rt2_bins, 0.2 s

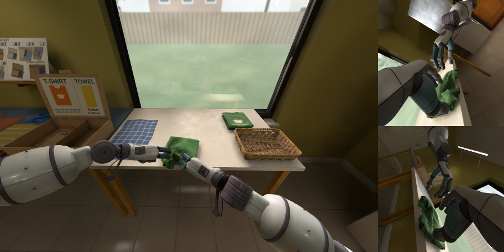R 637 -11 73, 77 20 -61, 23 80 55, 59, tips 21 18 153, 30 98 154, 5 98 155. L 666 145 81, 50 -29 -81, -3 93 -35, 60, tips 21 -18 153, 30 -98 155, 6 -98 155. Base. Head 0 35. Camera 233 0 581, 82 0 -57, 0 -100 0

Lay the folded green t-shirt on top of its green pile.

0 127 127 131 143 141 120 127 128 128 128 128 128 128 128 128 128 127 128 132 129 146 137 126 128 128 128 128 128 128 128 128 128 128 128 128 128 128
